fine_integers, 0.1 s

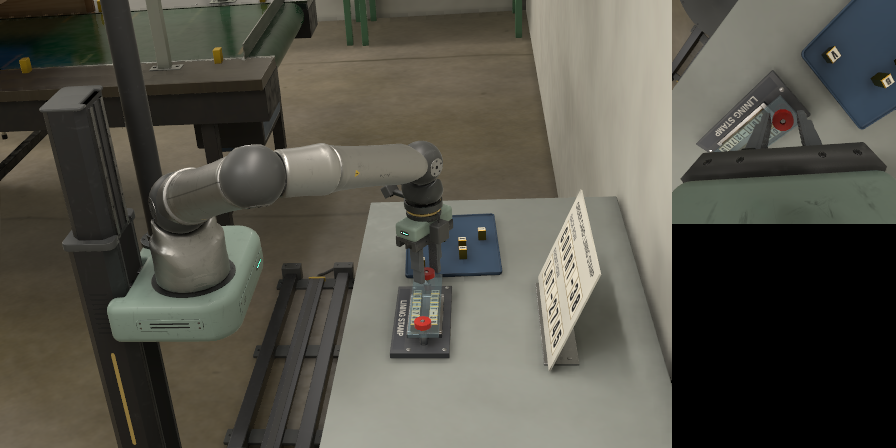R 496 -12 61, 0 1 -100, 59 80 0, 37. Base. Camera 596 -1552 977, -15 87 -46, 99 12 -9
49617,-1152,6125,-9806,-29830,-79,3688,0,0,0

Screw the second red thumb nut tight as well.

49600,-1175,6165,-11498,-29268,-58,0,2,17,0
